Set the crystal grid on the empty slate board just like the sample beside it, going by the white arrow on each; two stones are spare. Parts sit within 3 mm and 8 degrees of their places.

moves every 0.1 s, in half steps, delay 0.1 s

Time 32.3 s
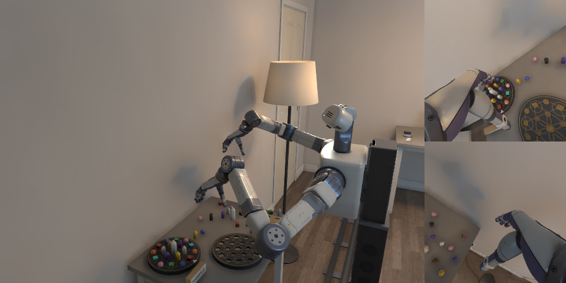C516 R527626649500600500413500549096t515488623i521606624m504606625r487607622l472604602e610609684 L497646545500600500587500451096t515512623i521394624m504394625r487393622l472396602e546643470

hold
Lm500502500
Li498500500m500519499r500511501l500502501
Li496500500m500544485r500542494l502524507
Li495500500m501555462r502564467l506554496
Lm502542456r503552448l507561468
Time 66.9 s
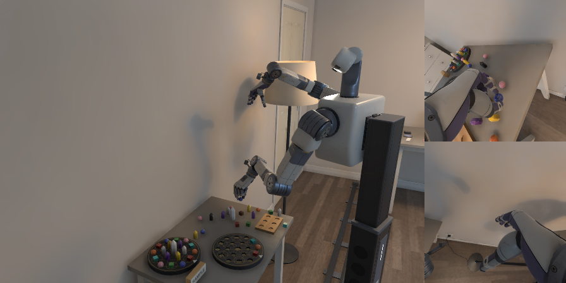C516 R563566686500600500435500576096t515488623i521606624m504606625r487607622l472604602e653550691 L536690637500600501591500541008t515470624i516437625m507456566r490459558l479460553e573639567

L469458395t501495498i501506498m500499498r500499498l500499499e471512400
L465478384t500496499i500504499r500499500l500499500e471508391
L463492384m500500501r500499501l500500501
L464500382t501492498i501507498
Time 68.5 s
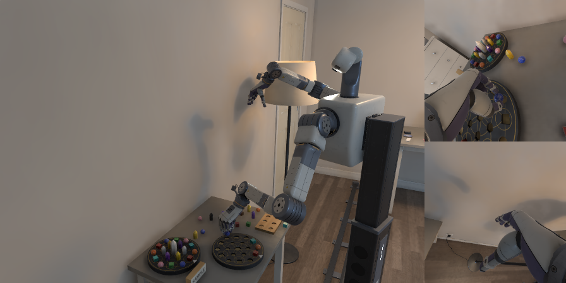C516 R563566686500600500435500576096t515488623i521606624m504606625r487607622l472604602e653550691 L513696563500600500591500542009t515470624i515438625m507456563r489457557l478458551e567630498

Li501505499
Lt501495499m500500502l501501501
Lt500497499i500504499m500500502r500501502l501501501
Lt500498499i500503499m500500503l500501502
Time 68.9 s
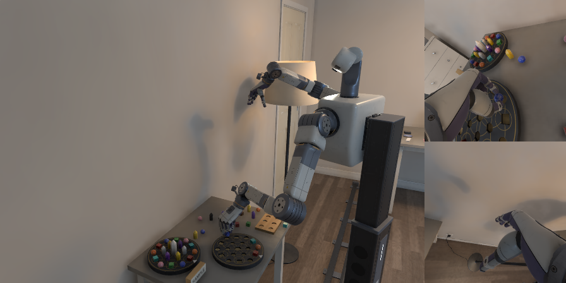C516 R563566686500600500435500576096t515488623i521606624m504606625r487607622l472604602e653550691 L513696563500600500591500542009t515470624i516437626m506456565r490457558l478459552e567630498

L499504502t500499500i500502500m500500504r500501503l500501503
L499508502m500500504r500501503
L499514502t500497500i500503499l501501502
L499516502l501500501
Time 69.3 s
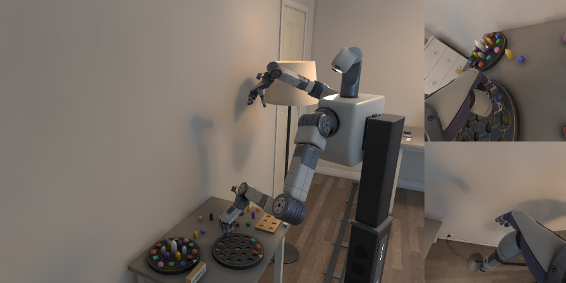C516 R563566686500600500435500576096t515488623i521606624m504606625r487607622l472604602e653550691 L513697563500600500591500542010t515471624i515437626m507456569r490459561l478460555e567630498

L499516502t500496499m500500501r500500501l501500501
L499510502502502501500t500497499
L500506500i500502500m500500502r500500501l500500501
Lr500501501l500500501
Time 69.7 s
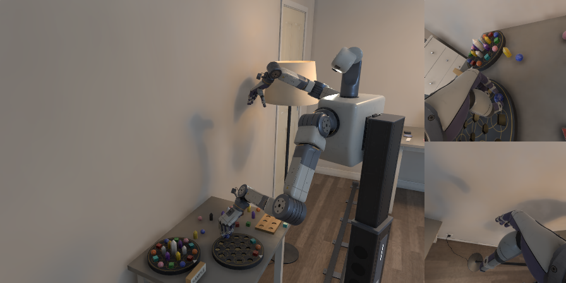C516 R563566686500600500435500576096t515488623i521606624m504606625r487607622l472604602e653550691 L513700564500600500591500541009t515471624i515437625m507456570r490459562l479460556e567631499

Lt500496499i500504499
Lt500497500
hold
Lt500498500i500502500
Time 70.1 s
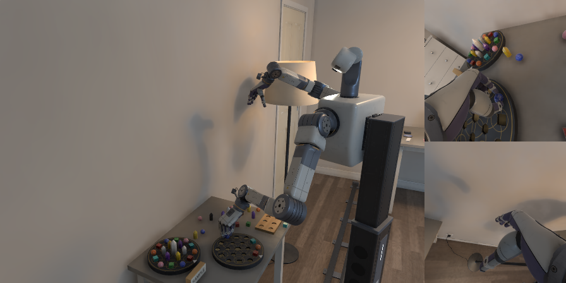C516 R563566686500600500435500576096t515488623i521606624m504606625r487607622l472604602e653550691 L513700563500600500591500541009t515471624i515437625m507456572r490460563l478460557e568631499

Lt500499499i500501500
Lt500501499i500499500
Lt500503500i500497500
Lt500505500i500495500
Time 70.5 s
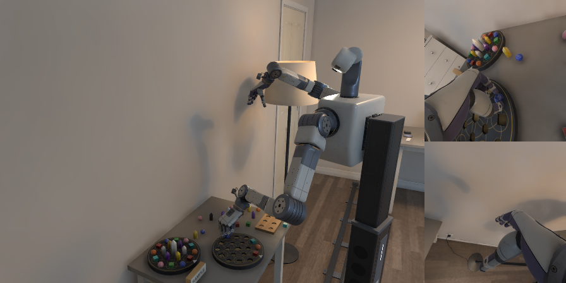C516 R563566686500600500435500576096t515488623i521606624m504606625r487607622l472604602e653550691 L513700563500600500591500541011t515472624i515436626m507456572r490460563l478460557e568631499

Lt500512500i500486499m500500501r500500501l500500501
Lt500510500i500489500m500500502r500500502
Ll500500502
Li500498500
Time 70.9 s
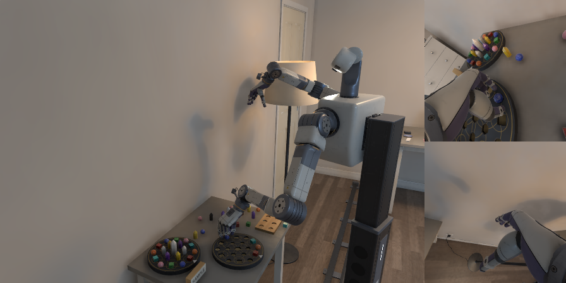C516 R563566686500600500435500576096t515488623i521606624m504606625r487607622l472604602e653550691 L513700563500600500591500541027t515482624i515424626m507456573r490460565l478461558e568631499

Lr500500501l501500501
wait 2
L500498500
L502490505500502500500
L507482514500506500500
L518478538500516500500
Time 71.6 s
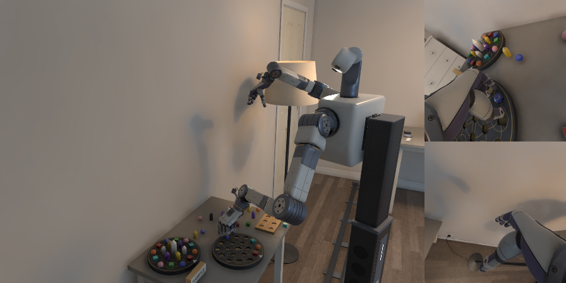C516 R563566686500600500435500576096t515488623i521606624m504606625r487607622l472604602e653550691 L513699564500600500591500541029t515484624i515423625m507456574r490460566l479461559e567631499

L531476564500528500500
L543484591500536500500e487512534
L550492605500538500500e488520547
L550504605500538500500e494522554
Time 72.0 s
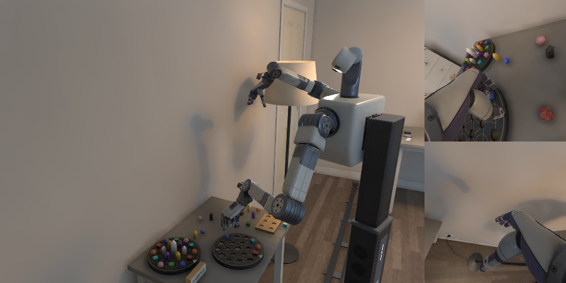C516 R563566686500600500435500576096t515488623i521606624m504606625r487607622l472604602e653550691 L518695574500600500597500526029t515484624i515423625m507456574r490460566l479461559e566632502

L544512594500536500500e498520549
L532516566500528500500
L520518539500518500500
L508514517
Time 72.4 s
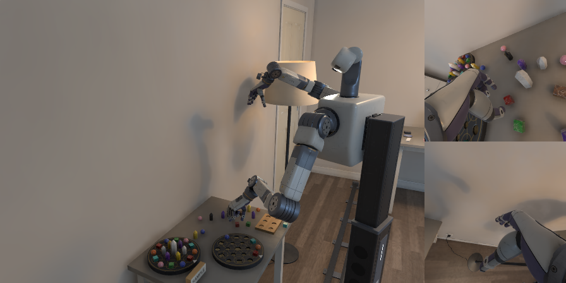C516 R563566686500600500435500576096t515488623i521606624m504606625r487607622l472604602e653549691 L527697592500600500600500503029t515484624i515423625m507456574r490460566l479461559e565636511

hold
L500502500
hold
hold
hold
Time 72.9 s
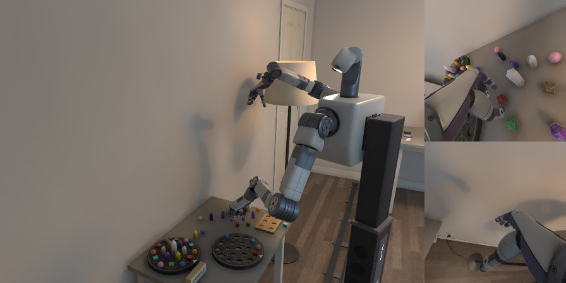C516 R563566686500600500435500576096t515488623i521606624m504606625r487607622l472604602e653550691 L528699594500600500600500500029t515484624i515423625m507456574r490460566l479461559e566637512

L500512500500502500500t500488500i500512500
L500522500
L501526498t500488500i500512500
L500520500t500497500
L500514500t500497500i500504500
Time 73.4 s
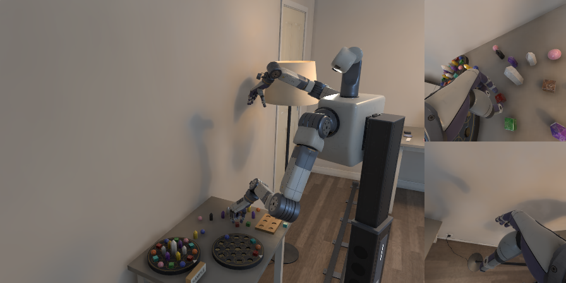C516 R563566686500600500435500576096t515488623i521606624m504606625r487607622l472604602e653550691 L528702594500600500600500499012t515472624i515434626m507456574r490460566l479461559e566637513

L500508500t500499500i500501500
Lt501495499i501506499
Lt501490497i502511496m500501497r500500497l500500498
Lt501486496i502515495m500500497
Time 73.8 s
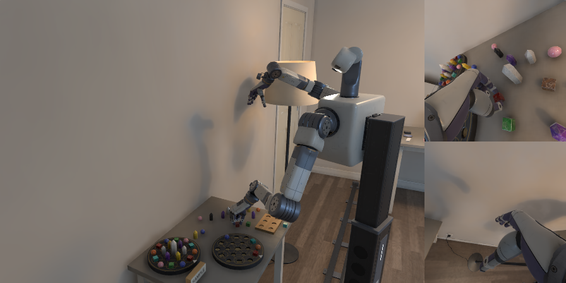C516 R563566686500600500435500576096t515488623i521606624m504606625r487607622l472604602e653550691 L528704594500600500600500499009t515470624i515438626m507456574r490460566l479461559e567637513

Lt501488496i502513495m500500497r500500497l501500497
Lt501486496m500500497r500500497
L501494498m500500497l501499498
L498482495500502500500m500500497r500500497l500500498
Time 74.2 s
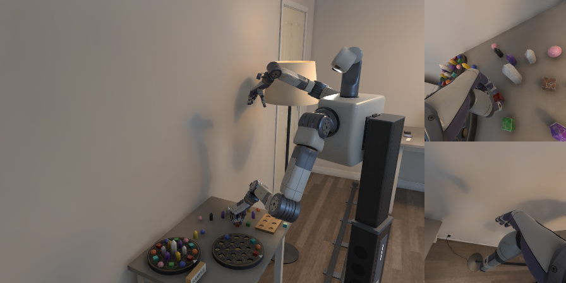C516 R563566686500600500435500576096t515488623i521606624m504606625r487607622l472604602e653550691 L528704594500600500600500499007t515469624i516440625m507456570r490460562l479461557e567637513

L488466482500508500500
L477450462500518500500m500500497r500499497l500500498
L463444434500526500500e449432412
L453446412501532498500m500500497r500499497l500499498e437402394
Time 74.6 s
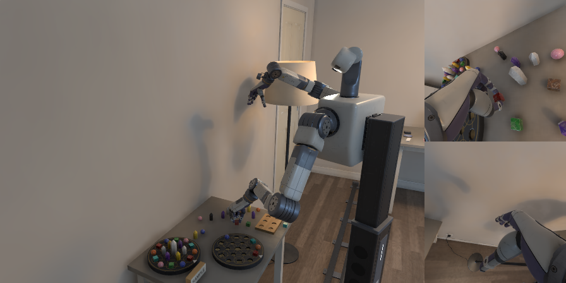C516 R563566686500600500435500576096t515488623i521606624m504606625r487607622l472604602e653550691 L526698591500600500600500494007t515469624i516440625m507456567r490460559l479460554e564634508

L444460399501534498500e438382392
L442476394500534500500m500499498r500499498l500499498e444372404
L442490394500534500500
L445498400500534500500
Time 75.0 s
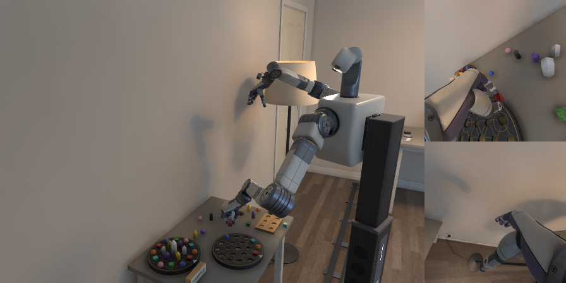C516 R563566686500600500435500576096t515488623i521606624m504606625r487607622l472604602e653550691 L516690573500600500596500472007t515469624i516440625m507456564r490459557l478459552e553613488

L452504414500532500500r499498499l500499499
L466516437500526500500
L478526460500518500500
L488530482
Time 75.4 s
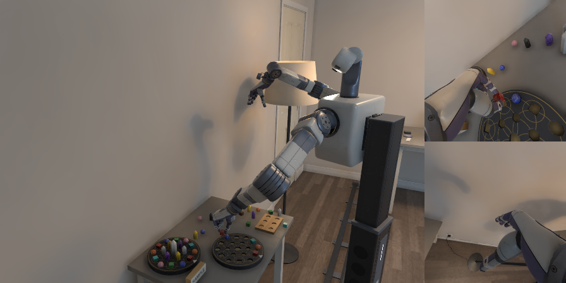C516 R563566686500600500435500576096t515488623i521606624m504606625r487607622l472604602e653550691 L507691556500600500588500452007t515469624i516440625m507455563r490457556l478458551e546593480

L498526495
L502518501
hold
L500504500500500500500
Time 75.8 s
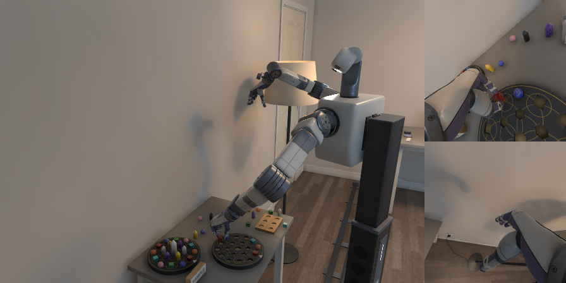C516 R563566686500600500435500576096t515488623i521606624m504606625r487607622l472604602e653550691 L506696554500600500586500449007t515469624i516440625m507455563r489457555l478458551e547595480

hold
hold
hold
L501506503497498501500
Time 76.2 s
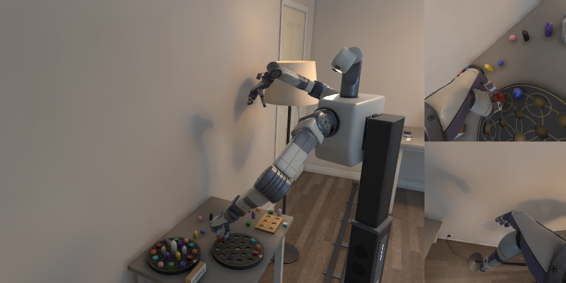C516 R563566686500600500435500576096t515488623i521606624m504606625r487607622l472604602e653550691 L506696554500600500586500449007t515469624i516440625m507455563r489457555l478458551e547596480

L502512505493498501500
L502518505493498501500
L501518503
L502518501
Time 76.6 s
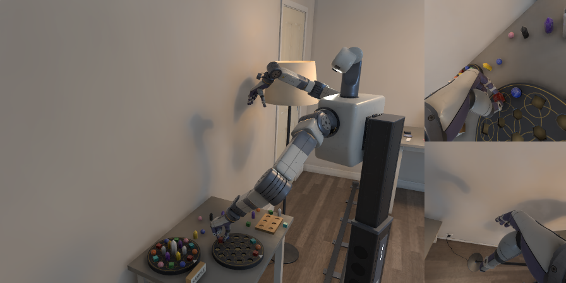C516 R563566686500600500435500576096t515488623i521606624m504606625r487607622l472604602e653550691 L506699554499600496587499450007t515469624i516440625m507455563r489457555l478458551e548599481

L500512500
hold
hold
Lt503486496i502512496
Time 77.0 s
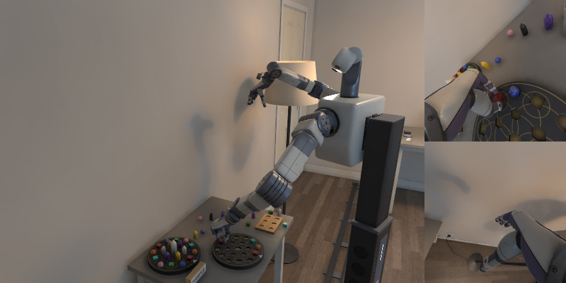C516 R563566686500600500435500576096t515488623i521606624m504606625r487607622l472604602e653550691 L506701554499600496587499450007t515469624i516440625m507455563r489457555l478458551e549601482

hold
hold
Lt501493498i501506498
Lt499500500i499500500
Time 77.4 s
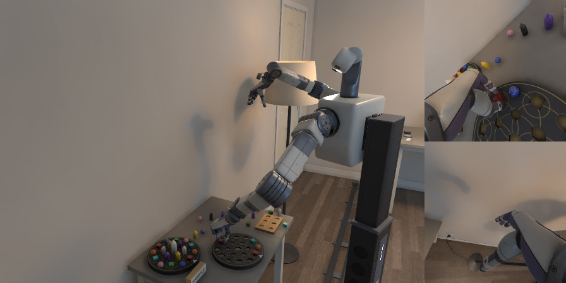C516 R563566686500600500435500576096t515488623i521606624m504606625r487607622l472604602e653550691 L506701554499600496587499450007t515469624i516439625m507455563r489457555l478458551e549601482

Lt500502500i500498500
Lt500504500i500496500
Lt500510500i500489500m500500502r500501502l500501501
Lt500514500i500484500m500499504r501504504l501503503
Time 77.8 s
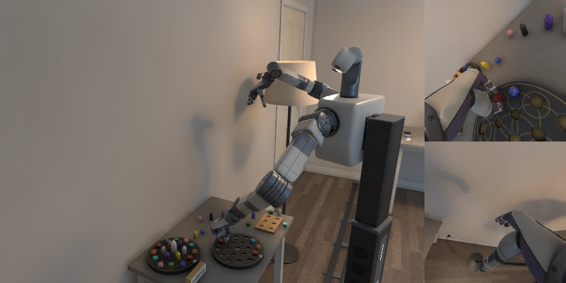C516 R563566686500600500435500576096t515488623i521606624m504606625r487607622l472604602e653550691 L506701554499600496587499450012t515472624i516436625m507455563r489457555l478458551e549601482

Lm500502508r500501505l501503504
Li500493500m499502508r500501504l501501506
Lt500502500r500500506l501500505
Lm500500503
